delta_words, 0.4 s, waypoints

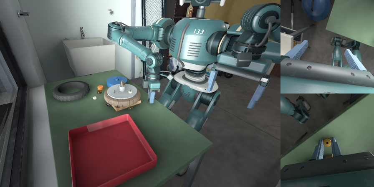R 68 395 603, 0 100 0, 19 0 -98, 22. L 284 216 366, 2 100 0, -64 1 77, 110. Base. Camera 412, 2 52 86, 100 -3 0

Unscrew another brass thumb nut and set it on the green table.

R down 2 tipaway 0 open 15 L right 0 B500500500
